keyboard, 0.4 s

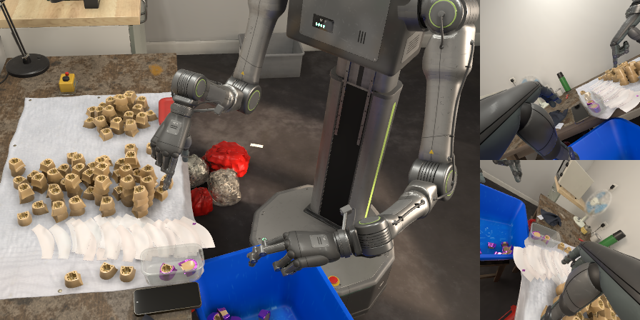R -149 1026 1157, -7 100 1, -35 -1 -94, 78, tips 18 -10 148, 18 121 149, 8 52 88, -11 48 78, -25 46 71. L 113 1035 842, -57 82 4, 81 56 19, 105, tips 18 6 148, 28 -117 149, 8 -118 149, -12 -48 79, -26 -47 71. Camera 1915, 2 65 76, 100 -3 0

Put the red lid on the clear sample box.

R> a10 f7 w92 e15 x1 L> a27 f11 w19 k13 e10 l2
